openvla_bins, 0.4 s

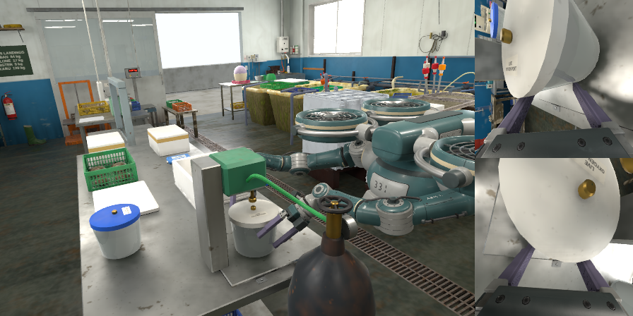R 17 220 1151, -6 98 -17, -81 -15 -57, 75. L 102 263 1023, -73 66 21, 63 52 58, 77. Camera 653, -6 -94 -32

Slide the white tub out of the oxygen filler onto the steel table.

135 121 148 129 139 132 238 129 122 145 135 144 137 245
